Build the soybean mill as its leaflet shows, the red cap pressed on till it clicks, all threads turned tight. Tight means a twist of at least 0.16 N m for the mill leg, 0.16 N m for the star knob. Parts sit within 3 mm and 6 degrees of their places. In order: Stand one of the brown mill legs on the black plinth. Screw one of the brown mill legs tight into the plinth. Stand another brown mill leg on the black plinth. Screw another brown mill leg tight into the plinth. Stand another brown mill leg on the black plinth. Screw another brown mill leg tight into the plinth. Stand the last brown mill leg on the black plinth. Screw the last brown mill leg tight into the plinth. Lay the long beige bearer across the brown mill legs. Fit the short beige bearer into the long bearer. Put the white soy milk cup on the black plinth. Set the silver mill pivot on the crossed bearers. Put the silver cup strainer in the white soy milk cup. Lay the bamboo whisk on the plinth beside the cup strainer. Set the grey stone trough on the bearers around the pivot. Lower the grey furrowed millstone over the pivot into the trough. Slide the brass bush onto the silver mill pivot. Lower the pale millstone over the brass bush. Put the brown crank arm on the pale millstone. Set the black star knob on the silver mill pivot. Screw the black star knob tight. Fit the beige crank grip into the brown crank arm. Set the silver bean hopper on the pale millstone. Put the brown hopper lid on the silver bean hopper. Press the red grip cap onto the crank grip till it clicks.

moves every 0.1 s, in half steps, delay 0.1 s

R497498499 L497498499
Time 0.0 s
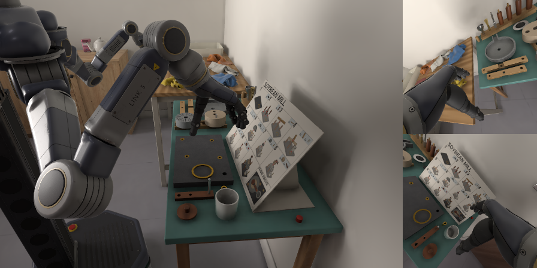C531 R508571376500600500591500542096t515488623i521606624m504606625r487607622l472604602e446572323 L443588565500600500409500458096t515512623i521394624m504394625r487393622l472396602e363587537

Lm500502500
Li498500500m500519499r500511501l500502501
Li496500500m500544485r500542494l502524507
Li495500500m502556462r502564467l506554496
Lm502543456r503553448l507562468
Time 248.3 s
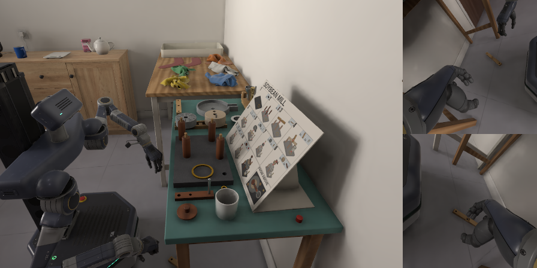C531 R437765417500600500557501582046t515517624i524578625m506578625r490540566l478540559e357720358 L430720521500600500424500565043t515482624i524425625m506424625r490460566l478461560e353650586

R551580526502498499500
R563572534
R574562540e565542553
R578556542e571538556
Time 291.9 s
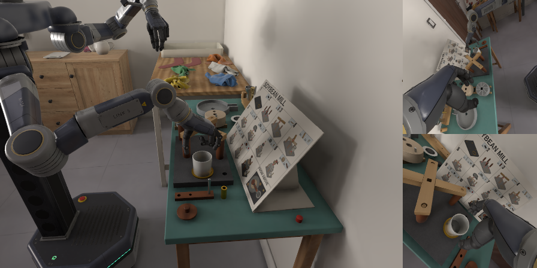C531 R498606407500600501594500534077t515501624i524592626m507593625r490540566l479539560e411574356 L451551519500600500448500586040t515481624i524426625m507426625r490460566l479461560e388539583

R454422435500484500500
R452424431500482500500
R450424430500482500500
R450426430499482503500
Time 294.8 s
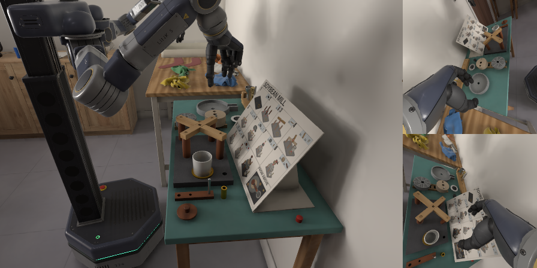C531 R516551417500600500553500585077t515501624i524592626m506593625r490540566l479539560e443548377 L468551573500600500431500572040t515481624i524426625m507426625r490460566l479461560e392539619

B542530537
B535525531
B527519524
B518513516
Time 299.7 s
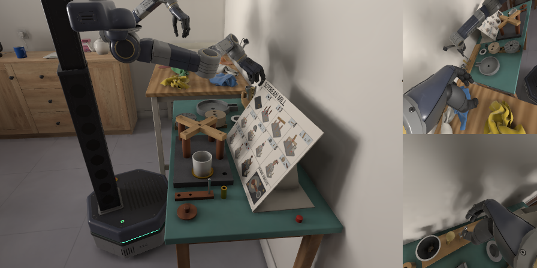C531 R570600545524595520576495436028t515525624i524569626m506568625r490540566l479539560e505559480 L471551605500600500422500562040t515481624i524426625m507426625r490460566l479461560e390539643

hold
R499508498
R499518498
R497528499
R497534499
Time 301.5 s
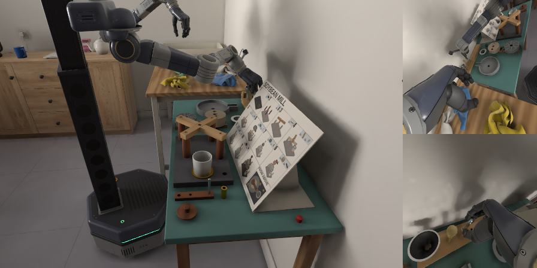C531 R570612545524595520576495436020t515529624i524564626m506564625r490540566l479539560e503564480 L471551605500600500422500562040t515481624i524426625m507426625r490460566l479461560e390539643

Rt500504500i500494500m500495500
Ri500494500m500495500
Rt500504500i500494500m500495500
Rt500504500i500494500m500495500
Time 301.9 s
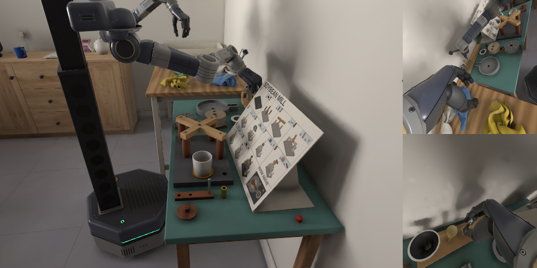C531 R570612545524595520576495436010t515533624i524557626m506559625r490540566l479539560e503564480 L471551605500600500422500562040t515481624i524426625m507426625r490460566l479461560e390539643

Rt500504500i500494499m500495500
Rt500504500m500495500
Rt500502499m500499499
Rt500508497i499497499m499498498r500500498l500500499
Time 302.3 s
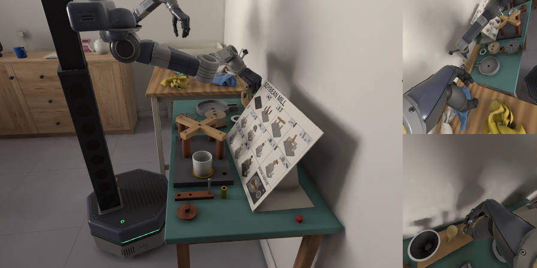C531 R570612545524595520576495436003t515535625i524552625m507554626r490540566l479539560e503564480 L471551605500600500422500562040t515481624i524426625m507426625r490460566l479461560e390539643

Rt501513496i498495498m499496497r500500497l500500497
Rt501513496i498494498m499494497
R497488499r500500497
R497468499i498494498r500500497l501500497
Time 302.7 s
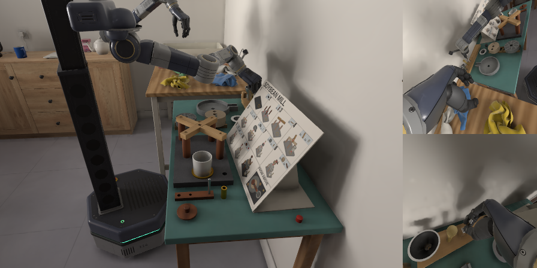C531 R570612545524595520576495436001t515537624i524552625m506555625r490540564l479539557e503564480 L471551605500600500422500562040t515481624i524426625m507426625r490460566l479461560e390539643

R493446488500494500500m500493497
R479434468500482500500r500500497
R464434444500466500500r500500497l500500498e503488396
R448444422500450500500e486496360
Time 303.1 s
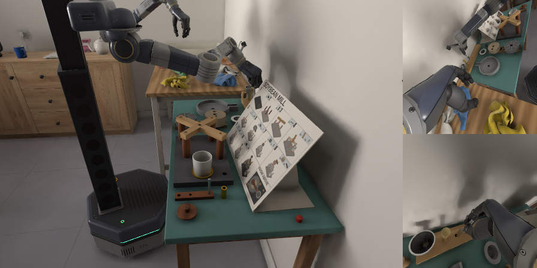C531 R567600541522595523582495443000t515537624i523551625m506554625r490540560l479539555e504562474 L471551605500600500422500562040t515481624i524426625m507426625r490460566l479461560e390539643

R436456410500440500500e464508343
R432464405501436502500r500501498l500501498e444506343
R432468405501434502500e425510354
R432470405500434500500e410510369
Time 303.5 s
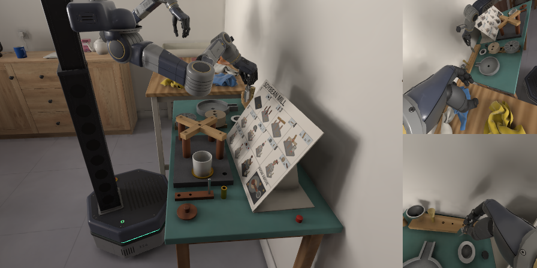C531 R553592521510595529599495485000t515537624i523551625m506554625r491540558l479540552e497562441 L471551604500600500422500562040t515481624i524426625m507426625r490460566l479461560e390539643

R432470405500434500500r499501499l500501499e403504388
R432470405501434502500e403502407
R433468407501434502500
R434468409501434502500r500502499l500501500
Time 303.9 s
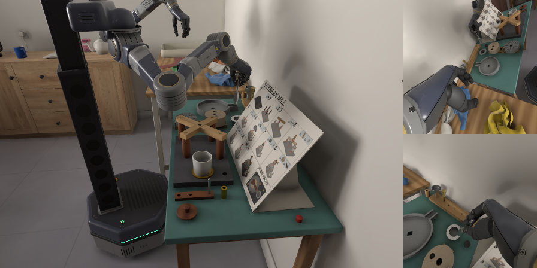C531 R538585501494595530594495533000t515537624i523551625m506554625r490541556l478541551e477563416 L471551605500600500422500562040t515481624i524426625m507426625r490460566l479461560e390539643

R434468409503434501500
R433470407503434501500
R433470407501434502500
R434468409501434502500e479488487
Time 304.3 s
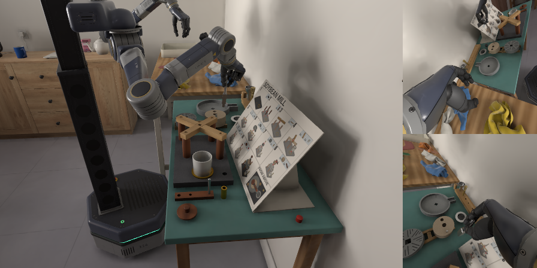C531 R524580483482595525572495569000t515537624i523551625m506554625r490543556l478542551e461566407 L471551605500600500422500562040t515481624i524426625m507426625r490460566l479461560e390539643

R432470410501432502500e485478487
R431472408501432502500e492480491
R434480415501438502500e490468487
R443494425501444502500e480450480
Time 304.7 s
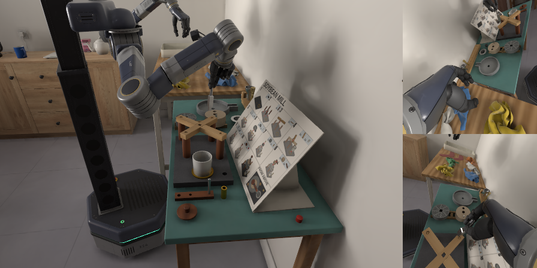C531 R509574462473595514530495595000t515537624i523551625m506554625r490543556l478542551e456563405 L471551604500600500422500562040t515481624i524426625m507426625r490460566l479461560e390539643

R454508439501456502500e479448481
R469520459501470502500e481462487
R481526478498482501500e486482493
R492524491e492490497
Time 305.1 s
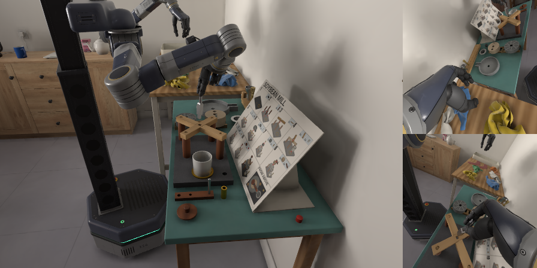C531 R499576448469595504495494600000t515537624i523551625m506554625r490543556l478542551e451554401 L471551604500600500422500562040t515481624i524426625m507426625r490460566l479461560e390539643

R497516497e492492497
R497508499e497486497
Re497488497
R498500501
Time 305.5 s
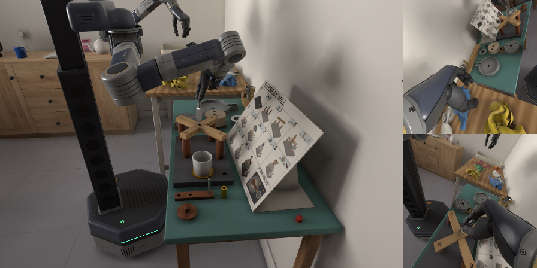C531 R499580447469595503494495600000t515537624i523551625m506554625r490543556l478542551e449552400 L471551604500600500422500562040t515481624i524426625m507426625r490460566l479461560e390539643

hold
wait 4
R496498502
hold
Rt500511496i499495498m500493496
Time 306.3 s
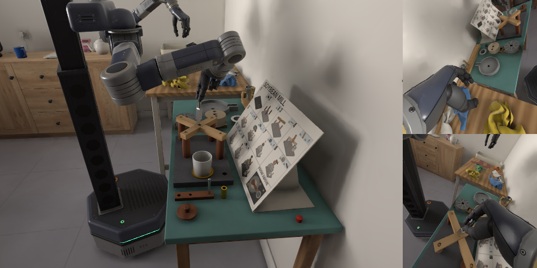C531 R498580448469595503494495600000t515537624i523551625m506554625r490543556l478542551e449551400 L471551604500600500422500562040t515481624i524426625m507426625r490460566l479461560e390539643

hold
hold
R496500502503496497500
R496502500506492493500
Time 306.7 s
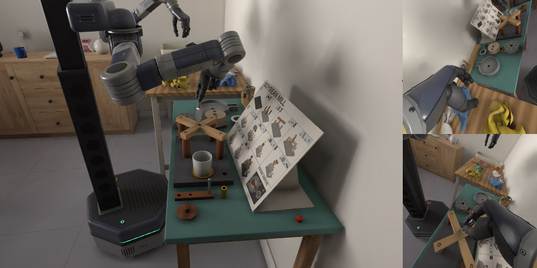C531 R498580448469595503494495600000t515537624i523551625m506554625r490543556l478542551e449551400 L471551604500600500422500562040t515481624i524426625m507426625r490460566l479461560e390539643

R496502500506490493500
R496502500506490493500
R496504502t501512496i499496499
R498506501
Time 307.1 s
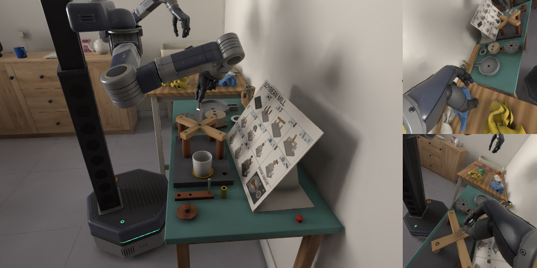C531 R498581448473596505487491599000t515537624i523551625m507554625r490543556l478542551e448554400 L471551604500600500422500562040t515481624i524426625m507426625r490460566l479461560e390539643

R497506499
R497506499
hold
R498504501e497498499
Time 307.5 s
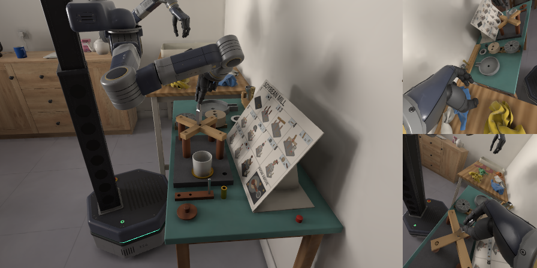C531 R498582448474596505486491599000t515537624i523550625m507554625r490543556l478542551e448555400 L471551605500600500422500562040t515481624i524426625m507426625r490460566l479461560e390539643

Re497498499
hold
hold
R497500499
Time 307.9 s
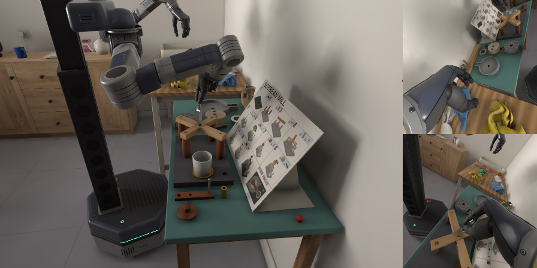C531 R498582448474596505486491599000t515537624i523550626m507554625r490543556l478542551e448554400 L471551605500600500422500562040t515481624i524426625m507426625r490460566l479461560e390539643

R497496499
R498494501
R498492501
Ri500498499m499492496
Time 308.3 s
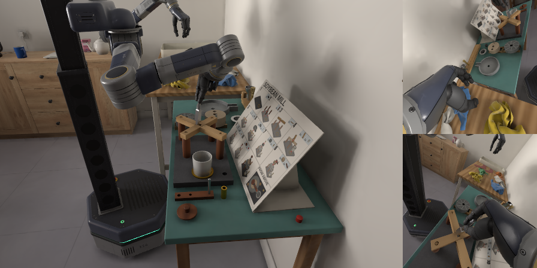C531 R498582448474596505486491599000t515538624i523550625m507555625r490543556l478542551e448554400 L471551604500600500422500562040t515481624i524426625m507426625r490460566l479461560e390539643

hold
R497496499
hold
hold
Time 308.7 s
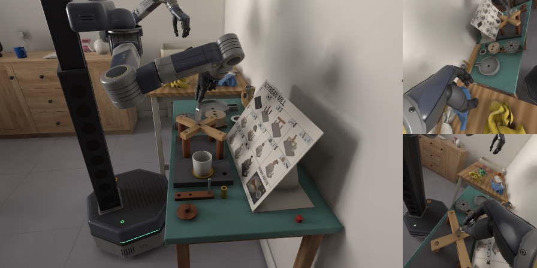C531 R498581448474596505486491599000t515538624i524550625m506555625r490543556l478542551e448554400 L471551604500600500422500562040t515481624i524426625m507426625r490460566l479461560e390539643

hold
hold
R496498502500496496500
R496500502500490491500
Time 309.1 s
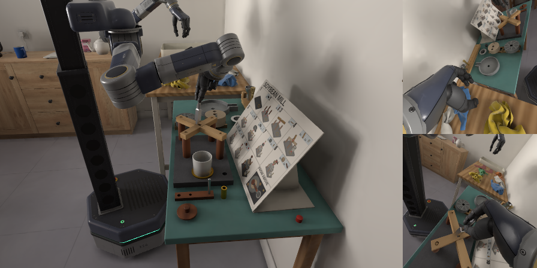C531 R498581448474596505486491599000t515538624i524550625m506555625r490543556l478542551e448554400 L471551604500600500422500562040t515481624i524426625m507426625r490460566l479461560e390539643

R496500502500488489500
R496500502500490489500
R496502500
R497506499e497498499
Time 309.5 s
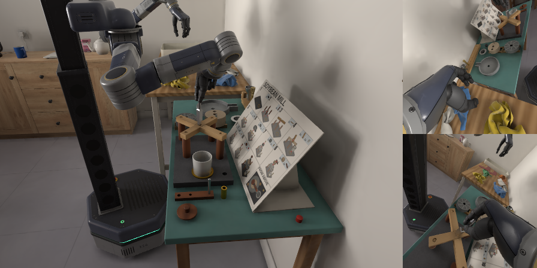C531 R498582448481598503478493597000t515538624i524550625m506555625r490543556l478542551e448554400 L471551604500600500422500562040t515481624i524426625m507426625r490460566l479461560e390539643

R498506501e497490497
R497506499e497486497
R497508499e497486497
Re497486497
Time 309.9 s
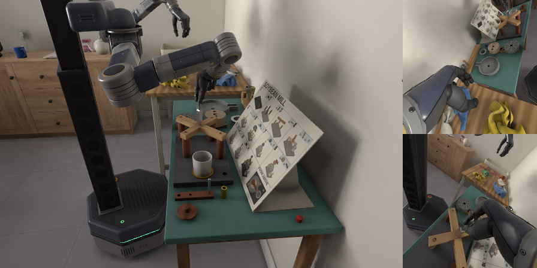C531 R498582448481598503478492597000t516538624i524550625m506555625r490543556l478542551e447553400 L471551605500600500422500562040t515481624i524426625m507426625r490460566l479461560e390539643

Rt499510496i499498499
hold
hold
R497500499
R497496499
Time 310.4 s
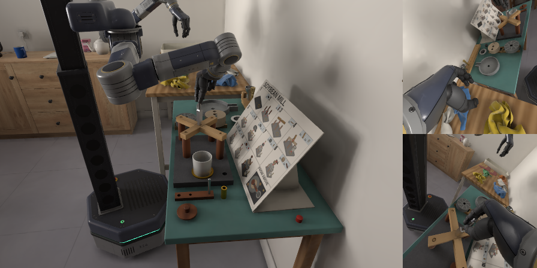C531 R498583448481598504478492597000t515539623i524550625m506555625r490543556l478542551e446551399 L471551605500600500422500562040t515481624i524426625m507426625r490460566l479461560e390539643

R497494499
R497494499
R497494499
hold
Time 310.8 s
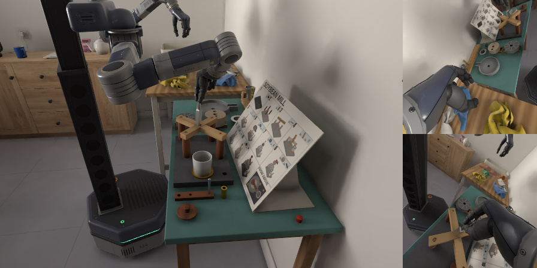C531 R498582448481598503478493597000t515539623i524550625m506555625r490543556l478542551e447550399 L471551604500600500422500562040t515481624i524426625m507426625r490460566l479461560e390539643

R498496501
hold
hold
Rt498509497m499491495
hold
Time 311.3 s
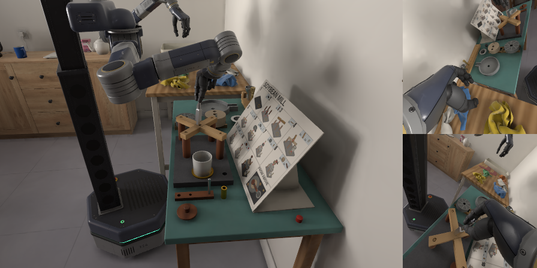C531 R498581448481598503478493597000t515539623i524550625m506555625r490543556l478542551e447550399 L471551604500600500422500562040t515481624i524426625m507426625r490460566l479461560e390539643

hold
R497498499505496496500
R497498497508494492500
R496498495509494492500
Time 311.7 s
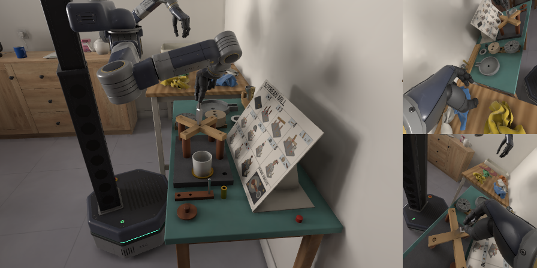C531 R498581448482598504476491597000t515539623i524550625m505554625r490543556l478542551e446551399 L471551604500600500422500562040t515481624i524426625m507426625r490460566l479461560e390539643

R497500497508494492500
R497502499505496496500
R497504499
R497506499
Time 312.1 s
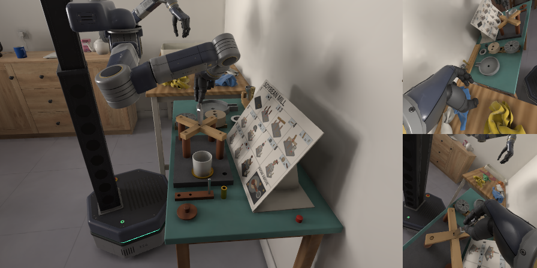C531 R498582447487599509472487595000t515539623i524550625m505554625r490543556l478542551e445553399 L471551604500600500422500562040t515481624i524426625m507426625r490460566l479461560e390539643

R497506499
hold
hold
R500506500
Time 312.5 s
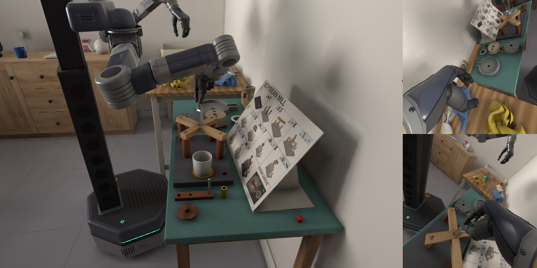C531 R498583447487599509472487595000t515539623i524550625m505554624r490543556l478542551e445554400 L471551605500600500422500562040t515481624i524426625m507426625r490460566l479461560e390539643

hold
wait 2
R497500499
R497496499e502492499
R497494499e499490498
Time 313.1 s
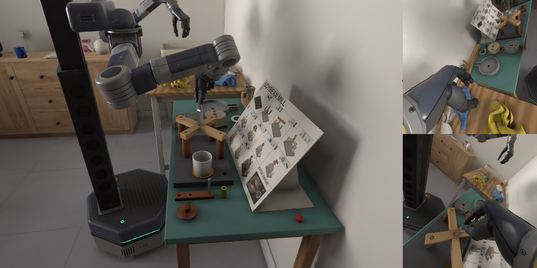C531 R498583447487599509472487595000t515539623i524550625m505554624r490543556l478542551e445554400 L471551605500600500422500562040t515481624i524426625m507426625r490460566l479461560e390539643

R497492499
hold
hold
hold
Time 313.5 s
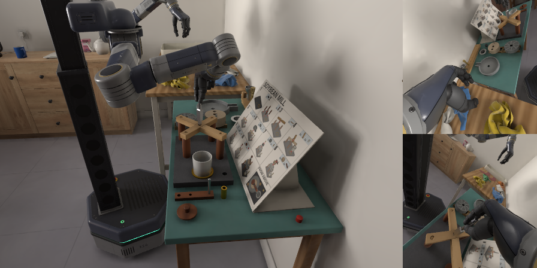C531 R498582447487599509472488595000t515539623i524550625m505554624r490543556l478542551e445553399 L471551604500600500422500562040t515481624i524426625m507426625r490460566l479461560e390539643

R498498501
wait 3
R496498502499498498500t497509497i499497499m501492496
R495498504
R495502504501498497500
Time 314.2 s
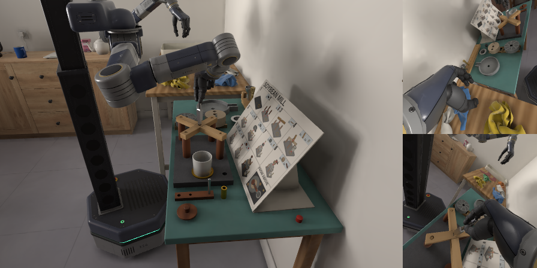C531 R498582447487599509471488595000t515538623i524550625m506554625r490543556l478542551e445553399 L471551604500600500422500562040t515481624i524426625m507426625r490460566l479461560e390539643

R496504502m499493497
R497506499
R497506499
Rt499509497m500491495
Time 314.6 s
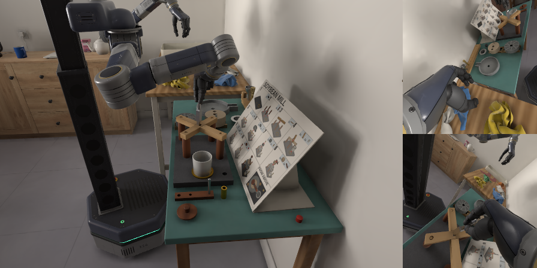C531 R498583448488599509470487595000t514539623i523550625m506555625r490543556l478542551e445554399 L471551604500600500422500562040t515481624i524426625m507426625r490460566l479461560e390539643

hold
R500506500
Rm499492496
hold
